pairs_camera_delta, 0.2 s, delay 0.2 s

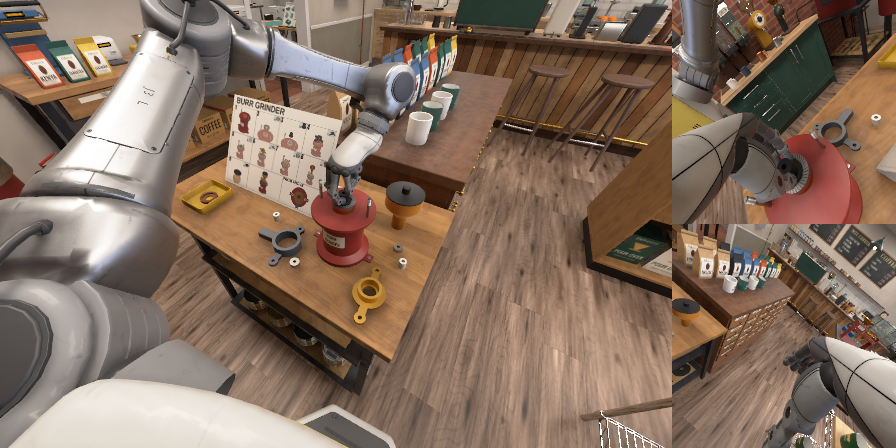R 499 17 125, 0 70 71, 42 -65 64, 104, tips 9 -10 133, 25 112 135, 7 113 135, -11 113 131. L 19 -71 567, 2 71 71, 72 -50 48, 16, tips 16 -35 134, 25 -68 135, 6 -67 135, -11 -46 60. Base. Head 25 45. Camera 546, 0 -70 -71

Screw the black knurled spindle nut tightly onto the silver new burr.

R: position x=+0 y=+1 z=-1 rotation rx=+0.1 ry=-0.1 rz=+0.1 | L: position x=+1 y=+1 z=-1 rotation rx=+0.9 ry=+37.0 rz=+38.7 grip=-14 thumb thumb_x=+2 thumb_y=-32 thumb_z=-14 index index_x=-3 index_y=+19 index_z=-7 middle middle_x=+0 middle_y=+16 middle_z=-7 ring ring_x=+0 ring_y=+1 ring_z=+1 | base forward=+0 left=+0 turn_left=+0.0
